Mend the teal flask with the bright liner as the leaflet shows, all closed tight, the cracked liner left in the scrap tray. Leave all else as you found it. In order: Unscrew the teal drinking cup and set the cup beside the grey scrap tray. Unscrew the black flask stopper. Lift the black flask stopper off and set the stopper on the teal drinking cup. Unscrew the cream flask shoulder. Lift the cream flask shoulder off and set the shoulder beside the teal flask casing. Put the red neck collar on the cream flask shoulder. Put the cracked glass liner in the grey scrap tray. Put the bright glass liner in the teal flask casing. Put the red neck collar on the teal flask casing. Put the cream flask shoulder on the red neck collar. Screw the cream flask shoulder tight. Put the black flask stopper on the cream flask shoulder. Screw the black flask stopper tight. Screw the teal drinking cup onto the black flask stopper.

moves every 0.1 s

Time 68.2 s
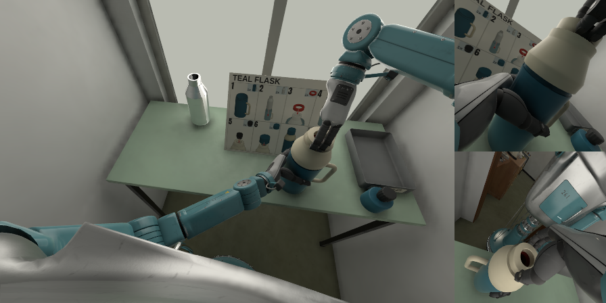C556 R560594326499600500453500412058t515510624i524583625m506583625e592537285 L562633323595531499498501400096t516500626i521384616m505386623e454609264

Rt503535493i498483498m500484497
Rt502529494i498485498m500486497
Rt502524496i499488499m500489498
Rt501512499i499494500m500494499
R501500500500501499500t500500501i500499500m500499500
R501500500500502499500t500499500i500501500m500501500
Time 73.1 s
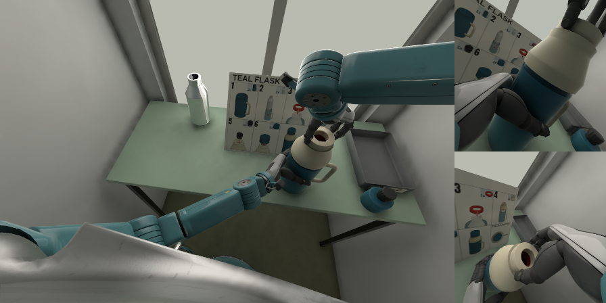C556 R561594326500600500593500536058t516511625i524584625m505584625e595523282 L562633323595530499498501400096t516500626i521384616m505386623e454609265

R501499500500455500500t503544487i498475496m500476494
R501500500500449500500t502540489i498479497m500479495e535491473
R500500500500447501500t501533493i498482498m501483496
R500500500500446501500t500527495i498485499m501486497e537497465
R500500500500446500500t500524496i499487499m501487498
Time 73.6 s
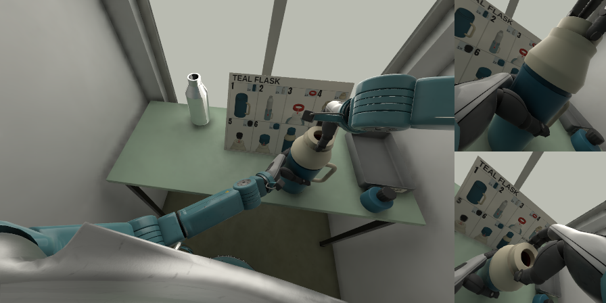C556 R561594326500600499527500596059t516510625i524585625m506584625e612521268 L562633323595531499498501400096t516500626i521384616m505386623e454609265

R500499500500448500500t500523497
R500500499500453501500t500526496i499485499m500486498e518499475
R500500499500457501500t502535493i498481498m500481496e508490484
R500500499499462501500t503544488i498476496m499477494
R500500501499467501500t504548485i497474496m499474493
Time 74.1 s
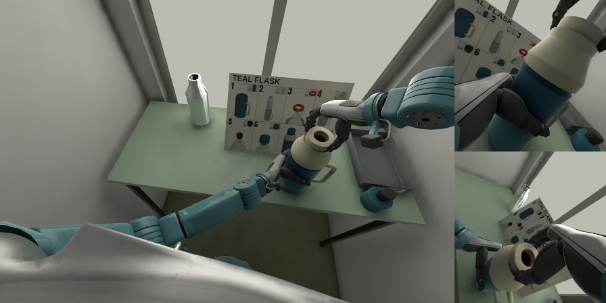C556 R561594326501600500450500586059t515511624i525584625m506584625e620519258 L562634323595530499498501400096t515500626i521384616m505386623e454609264

R500500501499469501500e504513499
R500500501500469500500t504546486i497475496m500476493
R501500500500466500500t503543488i498477496m501477494
R500499500500463500500t502539490i499480497m501480495
R500499500500459500500t501532493i499483498m501483496
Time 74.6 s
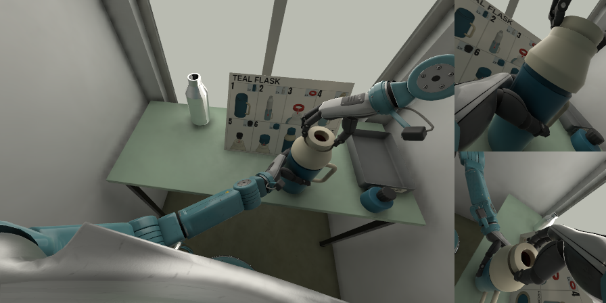C556 R561594326500600500409500542059t515511625i524584625m506584625e621528259 L562633323595531499498501400096t515500626i521384616m505386623e454609264

R500500500500453500500t501528495i498485499m500485497
R500500500500448500500t501525496i498487499m500487498e474515534
R500499500500446500500t501523497
R500499500500445500500t501526496i499486499m501486497e461505537
R500499500500445499500t501534493i498482498m501483496
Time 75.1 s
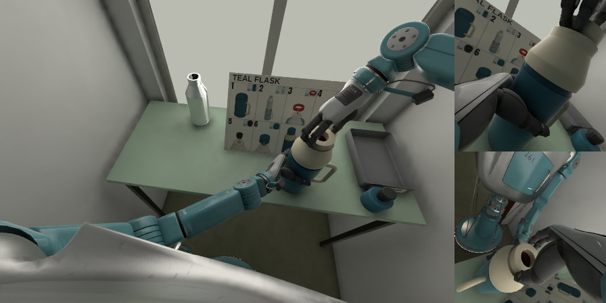C556 R561594326499600500413499451059t515510624i524584626m506584626e607536275 L562633323595531499498501400096t515500626i521384616m505386623e454609264

R500499500500449499500t503543489i498478497m500478495
R500499500500457499500t503548485i498475495m500476493e463498523
R500500500500469499500t504548485
R501498500500484499500t504547486i497476496
R501497500t504544488i497479497m499478494
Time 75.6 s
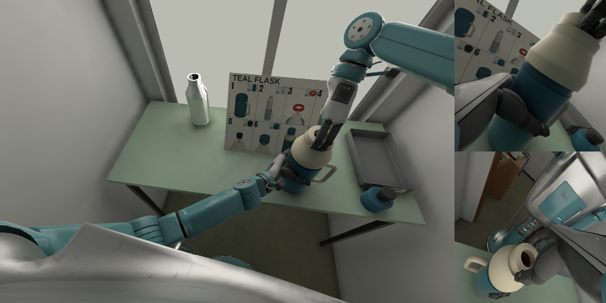C556 R561593326499600500453499412058t515510624i525583625m507583625e592536285 L562633323595530499498501400096t516500626i521384616m505386623e454609264

R501497500t503539491i497481498m499481496
R500497500t503532494i498484499m500484497
Rt502526496i498487499m500487498
Rt502523497i498488499m500488498
R501500501
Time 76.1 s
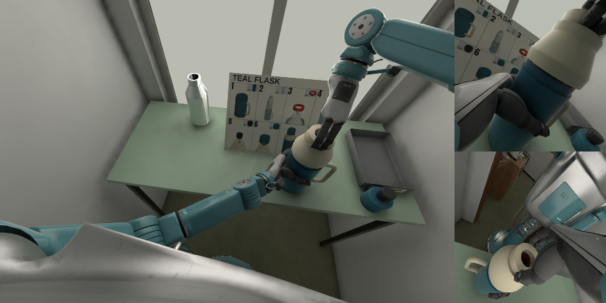C556 R561592326499600500453499412060t515509625i524584626m506584626e592536285 L562633323595531499498501400096t516500626i521384616m505386623e454609265

Rt502530495i498485499m500485497
Rt503541490i498479497m500480495
R500499500t504549485i498475496m500475493
R500490500t504550484i497474495
R500478500i497473494m500474492
R501467500500504500500t504547485i497474495m500475493
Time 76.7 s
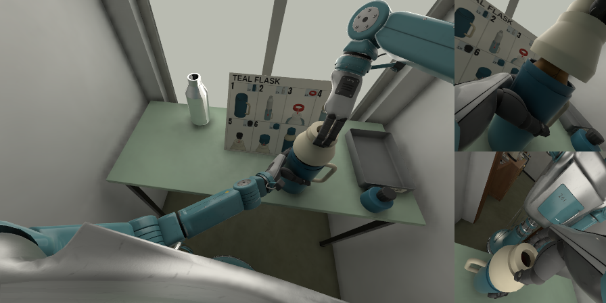C556 R561588326500600500453500412058t515510625i524583625m506583626e592534285 L562633323595531499498501400096t516500626i521384616m505386623e454609265

R503463502500511500500t503543488i498477496m500478494
R514463508500524500500t502537492i498481498m500481496e512481492
R527467515500536500500t502530494i498485498m501484497e517483489
R541479519500542500500t501525496i498487499m501487498e521491487
R549492518500544500500t501522497i498488499m501488498e526499483
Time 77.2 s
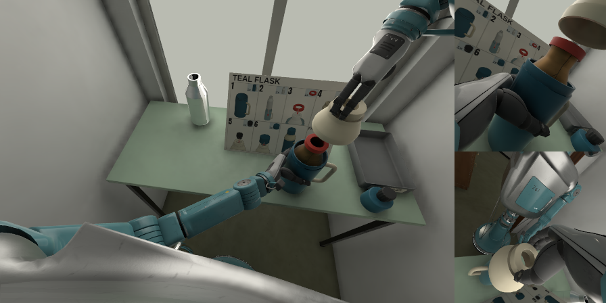C556 R571571331500600500417500444059t515510624i525584626m506584626e599526280 L562633323595531499498501400096t516500626i521384616m505386623e454609265

R554500507500544500500t501523497e539500470
R555501493500544500500t502530495i498485498m500485497e550500454
R550504477500543500500t503539491i498480497m500480495e556501437
R541509468500543500500t504547487i497476496m499476494e552503426
R528526470500544500500t504548486i497476496m499476493e541508429
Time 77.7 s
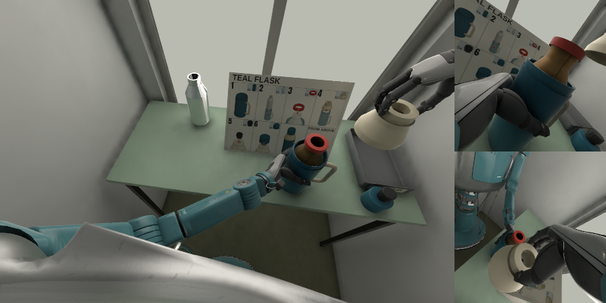C556 R597572326500600500402500521059t515509624i525583625m506583626e623526254 L562633323595531499498501400096t516500626i521384616m505386623e453609265

R517542480500544500500t504547486e527513441
R508554490500544500500t503545488i497477496m500478494e516514459
R503556497500543500500t503541490i498479497m501480495
R500551499501538500500t502536492i498482498m501482496
R499545500501533500500t502531494i498484498m501484496
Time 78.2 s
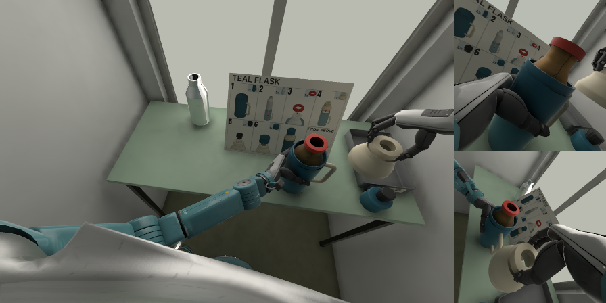C556 R602598320501600499445501583059t515509624i525583625m506583626e632533234 L562634324595530498498501400096t515500626i521384616m505386623e454609265

R499540500501531500500t502528495i498486498m500486497
R499540500500530500500t501526496i498487498m500487497e500514503
R499540501500530500500i498488499e499525505
R500543502500531500500t501528496i498486499m500486497e497534507
R501548502500536499500t502533494i498484499m500484497e493541512
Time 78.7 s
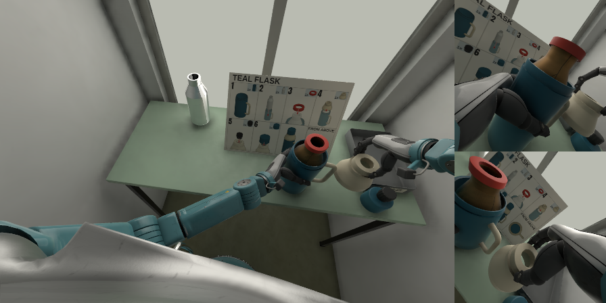C556 R602619320499600499497501600059t515509624i524583625m506583626e632542236 L562633323595531498498501400096t516500626i521384616m505386623e454609265

R501551501501539499500t502539492i498481498m500481496e489542517
R500544502501534499500t503543490i498479497m500479495e487534520
R500533502501524499500t503543488i497478496m500478494e488524518
R500524501500513499500
R500516500t503541490i497479497m500479495
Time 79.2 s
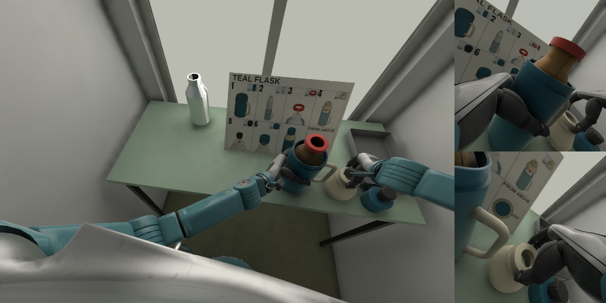C556 R602639320499600500546500589058t516510624i524583625m506583626e627557243 L562633323595531498498501400096t516500626i521384616m505386623e454609265

R500508500
Rt502538491i498481497m500481495
Rt502534493i498483498m500483496
Rt501531494i498484498m500484496
Rt501528495i498486498m501486497
Rt500514499i499493500m500493499
R500500501500499500500t500501500i500500501m500500501
Rt500499500i500501500m500501500
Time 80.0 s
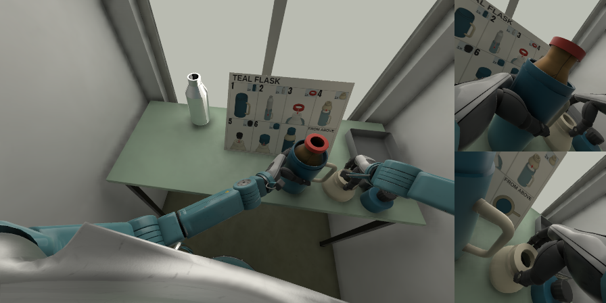C556 R602641320500600500545500589062t515507624i524584626m506584626e626558244 L562633323595531498498501400096t516500626i521384616m505386623e454609265

R501500500500498500500t500499500i500502500m500502500
R501501500500498500500t500499500i500502500m500502500
R500500500500498500500t500498500i500503500m500503500
R500493500t500492500i500508500m500508500
R500482500t500491500i500510500m500510500
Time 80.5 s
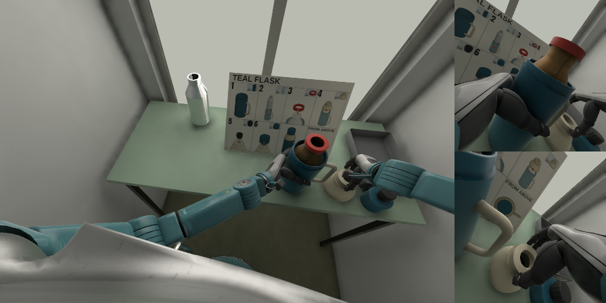C556 R602639320500600500543500590074t515502624i524591626m506590626e627558243 L562633323595531498498501400096t516500626i521384616m505386623e454609265

R500468500500498500500t500494500i499507500m501506500
R500456501500494500500t500499500i499501499m501502499
R501448501500491500500
R500445500499489500500e509472486
R500444500499489500500e508471486
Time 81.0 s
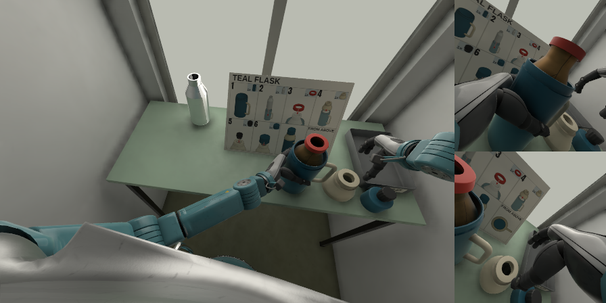C556 R602614320500600500530500595081t515499624i523594625m507594625e631547237 L562633323595531498498501400096t516500626i521384616m505386623e454609265

R500444500500488500500
R496445501500488501500
R490446502499488501500
R478452504499488500500
R465462506500488500500
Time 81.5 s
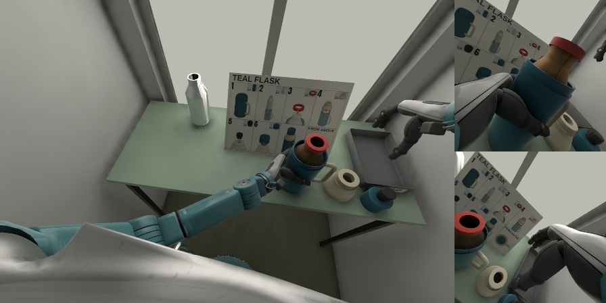C556 R595587321500600500509500600081t515499624i523594625m507594625e633537234 L562633323595531499498501400096t516500626i521384616m505386623e454609265

R454476508500488500500
R448489509500488500500e490492532
R445501509500488500500
R446510508500488500500
R455522507499488500500
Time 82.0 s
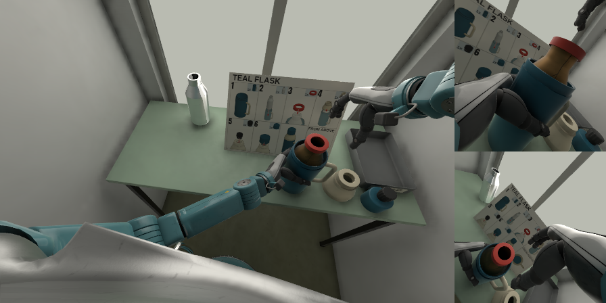C556 R568585325501600500487500599081t515499624i523594625m507594625e627534250 L562633323595531498498501400096t516500626i521384616m505386623e454609265

R467534505500489501500
R481536503500491501500
R493529501
R499518500501498500500
R501508500
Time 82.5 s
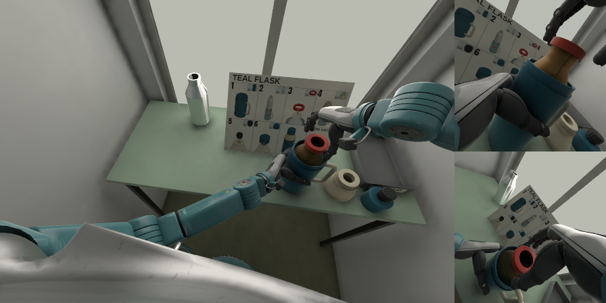C556 R561599326500600500476500597081t515499624i523594625m507594625e623542256 L562633323595531498498501400096t516500626i521384616m505386623e454609265

hold
hold
Rt500503500i500495500m500496500
Rt500509500i500489500m500491500
Rt500512500i500486500m500488500
Rt500511500i500488500m500488500
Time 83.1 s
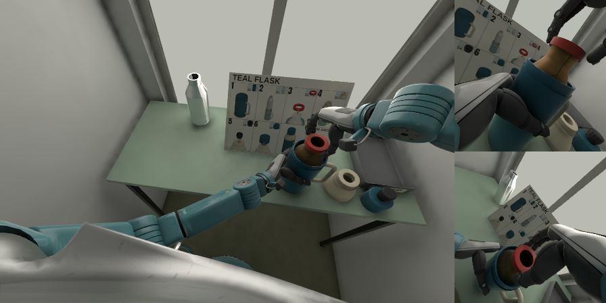C556 R561599326500600500476500597060t515508624i523582625m507584625e623542256 L562633323595531498498501400096t516500626i521384616m505386623e454609265

Rt500510500i500495500m500495500
Rt500499500i500501500m500495500
Rt500501500i500498500m500499500
Rt500506500i500494500m500496500
Rt500513499i500493500m500495499
Rt501513499
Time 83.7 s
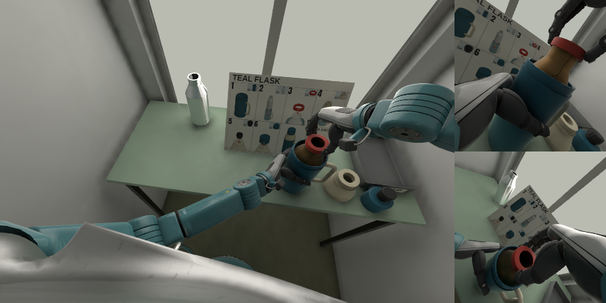C556 R561599326500600500476500597053t515511625i524579625m507580625e623542256 L562633323595531498498501400096t516500626i521384616m505386623e454609265

R500499500t501514498i499492499m500493498
R500492500i499491499e499493501
R502482500499501500500e501488499
R509471499499503500500t501514499e504484494
R518466498500505500500e508483487
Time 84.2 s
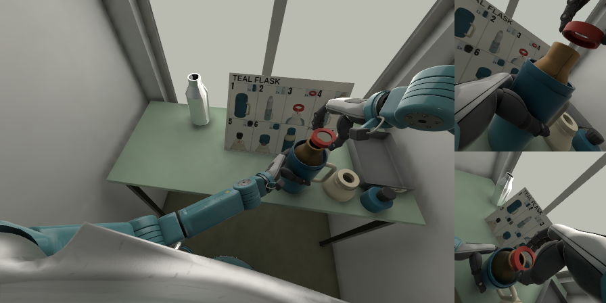C556 R563590326500600500479500598053t515511624i524579625m507579625e624538255 L562634323595530498498501400096t515500626i521384616m505386623e454609265

R531470495500505500500
R543479493500506500500
R551489493500506500500
R552499492500506500500
R550509492500506500500
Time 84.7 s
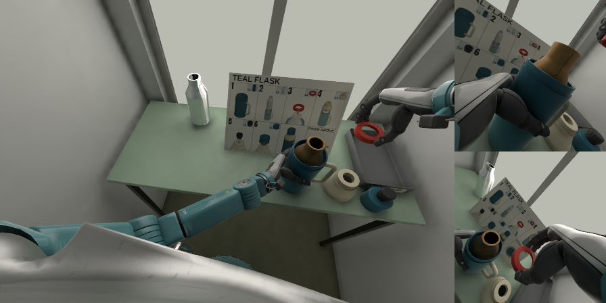C556 R587583322500600500489500599053t515511624i524579625m507579625e631535239 L562633323595531498498501400096t516500626i521384616m505386623e454609265

R547519493499507500500
R538532495499507500500
R527543496500506500500e502509489
R514549497500506499500
R506551499500506499500
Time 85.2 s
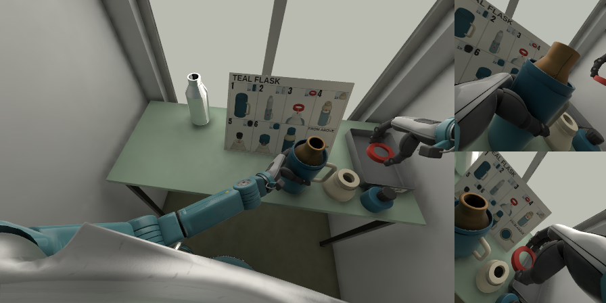C556 R602603320500600499501501600053t515511624i524579625m507579625e633540231 L562633323595531499498501400096t516500626i521384616m505386623e454609265

R500553500500506500500
R500554500501506500500
R500552500501506500500
R500548500500506500500
R499538500500504500500
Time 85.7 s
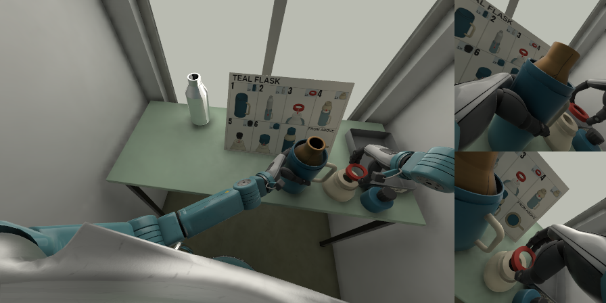C556 R602630320500600499512501599053t515511624i524579625m507579625e631551236 L562633323595531499498501400096t516500626i521384616m505386623e454609265

R500527500500503500500e496510508
R500518500
R500512501
hold
R500502500
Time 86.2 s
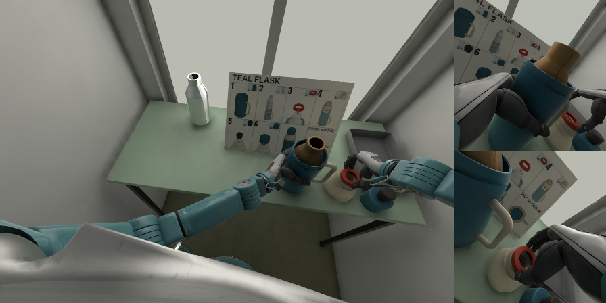C556 R602636320500600500513500599053t515511624i524579625m507579625e629554239 L562633323595531498498501400096t516500626i521384616m505386623e454609265

hold
R500501500500500500500
Ri499493499m499494499
Rt501507500i500497500m500497500
R500501500500501500500t500499500i500501500m501500500
R500501500500502500500m500501500
Rt500499500i500502500m500502500
R500501500500502500500t500498500i500502500m500502500
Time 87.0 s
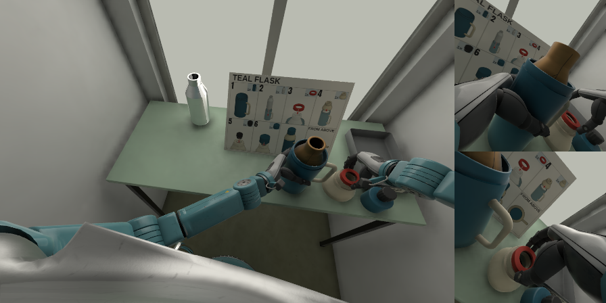C556 R602636320500600500515500599056t515509624i524580625m507580625e629554238 L562633323595531498498501400096t516500626i521384616m505386623e454609265

Rt500497500i500503500m500503500
R500493501500500501500t500492500i500510500m500509500
R501480501500499504500i500510500m500510500
R502467500502501509500
R502457499503504514500
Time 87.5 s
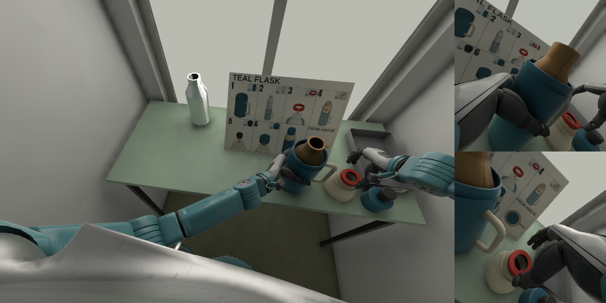C556 R602629320494600501517500599074t515502625i524591625m507591625e631551235 L562633323595530498498501400096t516500626i521384616m505386623e454609265

R500452500503506517500
R496451501504507518500
R489454502504507518500
R482457502505507518500
R474463504505507518500e502491492
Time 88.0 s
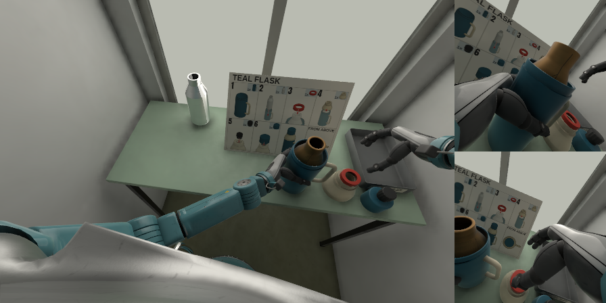C556 R596604320463592511529500596076t515501624i524592625m507592625e634544225 L562633323595530498498501400096t516500626i521384616m505386623e454609265

R467470505506507518500
R460478506506507518500
R456486506507507518500
R454494506507506517500
R453502506508506517500
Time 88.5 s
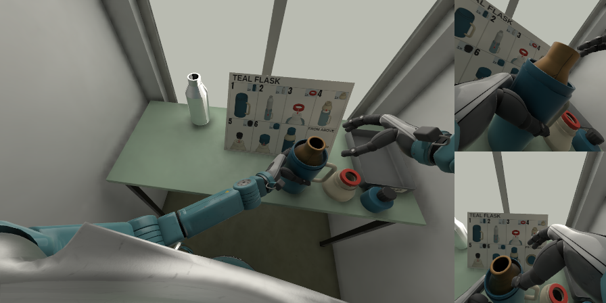C556 R575593324439575527540500592076t515501624i524592625m507592625e633546228 L562633323595531498498501400096t516500626i521384616m505386623e454609265

R460511505507506515500
R474520503506506513500
R488524502504504508500
R496523501
R499516500
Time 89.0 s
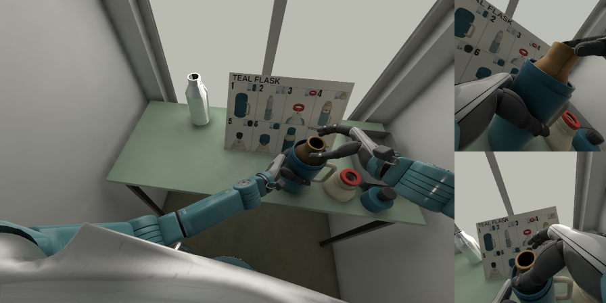C556 R562601326429560538547500588076t515501624i524592625m507592625e630559231 L562633323595531499498501400096t516500626i521384616m505386623e454609265

hold
hold
Ri500499500m499499500
Rt500506500i500494500m499494500
Rt500511500i500488500m500488500
Rt500511500i500488500m500488500
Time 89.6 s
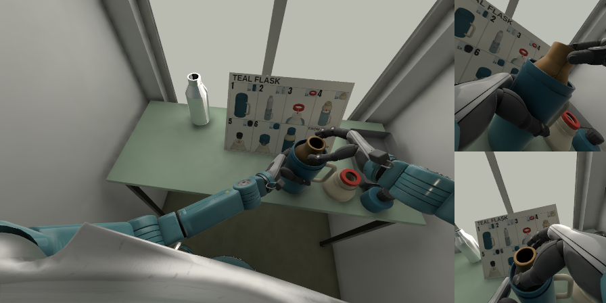C556 R562603325429560538547500588065t515506625i524586625m506586625e629560231 L562633323595531498498501400096t516500626i521384616m505386623e454609265

Rt500511500i500488500m500488500
Rt500510500i500489500m500489500
Rt500510500i500495500m500495500
Rt501507499i499496499m500496499
Rt502526494i498487497m499488496
Rt504542485i497478494m499479492
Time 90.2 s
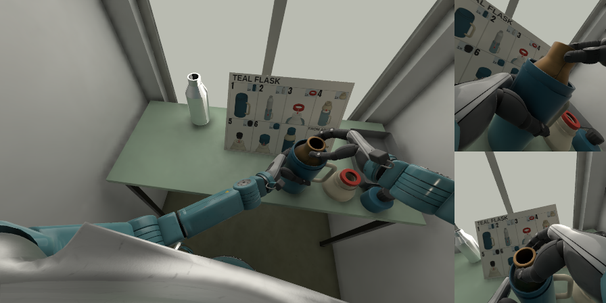C556 R562603325429560538547500588043t515517624i524575625m506575625e629560231 L562633323595531499498501400096t516500626i521384616m505386623e454609265

Rt504546482i497476493m499478491
R500492500t505547481i497473492m499474490
R501479500500500501500i498472492e504486500
R500465501501500501500e506479500
R501457500t505544483i498474493m500476491
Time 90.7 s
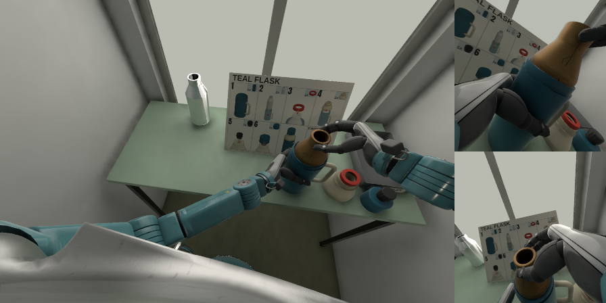C556 R562593326429559538547500588042t514517625i524573625m505574625e631556231 L562633323595531498498501400096t516500626i521384616m505386623e454609265

R501454500t505541486i497478494m500479493
R500454500t504536489i498481495m500482494
R500454500t504532491i499483496m500484495
R500454500t503529492i499484496m500485495
R501454501t503527493i498485497m500486496
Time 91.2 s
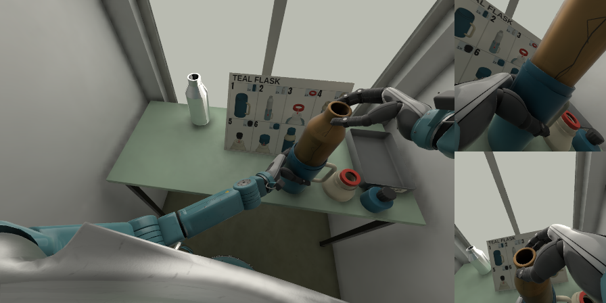C556 R562569325429559538547500588043t514516624i524573626m506574625e633546231 L562633323595530498498501400096t516500626i521384616m505386623e454609265

R500455500t503527494i498486497
R504455501500502500500t504532492i498484496m499484495e501481502
R511456501500504500500t504536489i498481495m499482494e501481499
R526465502500507500500t504538488i498480495m499481494
R543481503500510500500t505540487i498479494m500480493
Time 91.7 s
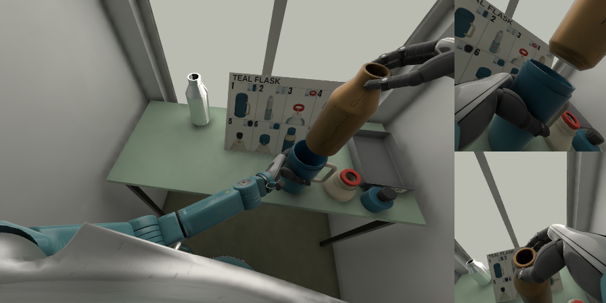C556 R570549326432559543554500584043t514516624i524573625m506574625e633537230 L562633323595530498498501400096t516500626i521384616m505386623e454609265

R554493505500512500500t505542486
R557498505501512500500
R557499505500512500500t505540487
R557500505500512500500t505539488i498481495m499481493
R556500505500512500500t504537489m499482494
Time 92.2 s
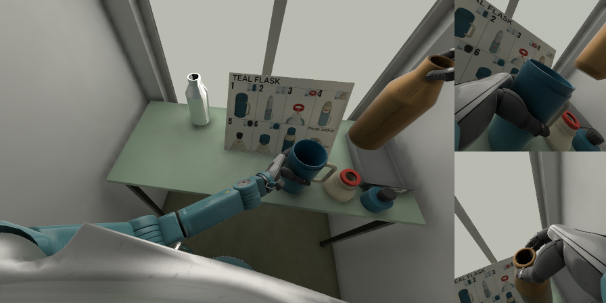C556 R600548330443559557571500571042t514516624i524573625m507574625e634536218 L562633323595531498498501400096t516500626i521384616m505386623e454609265

R556500505500512500500t504536490i498482496m499483494
R557500505500512500500t504535490i498483496
R556500505500512500500t504534491
R556501505500512499500t504533491m499484495
R556502505500512499500i498484496
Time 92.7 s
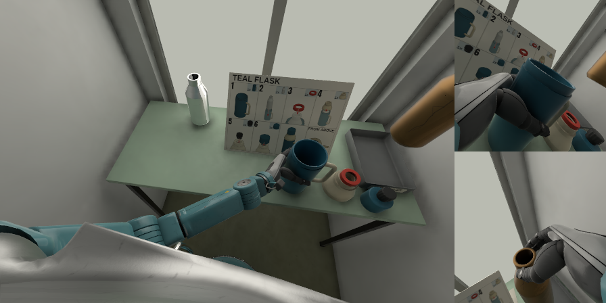C556 R630548333456559567584500554043t514516624i524573626m506574625e634537216 L562633323595531499498501400096t516500626i521384616m505386623e454609265

R550513505500513500500
R541528504500513500500e500503502
R527543503500512500500e500504501
R512552501501512500500
R501557500500512500500t504534490i499483495m500483494
